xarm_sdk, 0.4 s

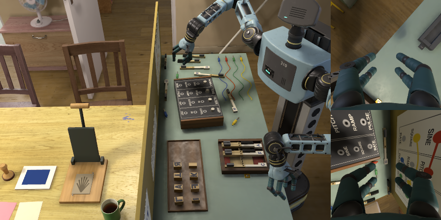R 367 -475 204, 34 -21 -92, 78 -48 40, 42, tips 19 -29 131, 19 29 131, -19 29 131, -19 -29 131. L 421 427 132, -10 39 -92, 98 20 -2, 42, tips 19 29 130, 19 -29 131, -19 -29 131, -19 29 131. Base. Camera 1141 909 1264, -32 -67 -67, -88 47 -4
right.set_servo_cartesian([366.5, -475.4, 203.6, 156.3, 0.1, 58.1])
right.set_gripper_position(318)
right.move_thumb(18.6, -29.0, 130.9)
right.move_index(18.6, 29.0, 131.3)
right.move_middle(-18.6, 29.0, 131.3)
right.move_ring(-18.6, -29.0, 131.3)
left.set_servo_cartesian([420.6, 427.4, 131.7, -179.0, -23.5, 101.3])
left.set_gripper_position(321)
left.move_thumb(18.9, 29.3, 130.5)
left.move_index(18.6, -29.1, 131.0)
left.move_middle(-18.6, -29.4, 130.9)
left.move_ring(-18.6, 29.2, 130.7)
base.move(0.0, 0.0, 0.0)

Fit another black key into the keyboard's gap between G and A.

right.set_servo_cartesian([277.8, -574.9, 152.5, 162.7, 12.5, 54.6])
right.set_gripper_position(319)
right.move_thumb(18.6, -29.0, 131.1)
right.move_index(18.6, 29.1, 131.6)
right.move_middle(-18.6, 29.1, 131.6)
right.move_ring(-18.6, -29.1, 131.6)
left.set_gripper_position(323)
left.move_thumb(18.9, 29.5, 130.5)
left.move_index(18.6, -29.4, 131.0)
left.move_middle(-18.6, -29.7, 130.9)
left.move_ring(-18.6, 28.7, 130.7)
base.move(0.1, 0.1, 0.0)
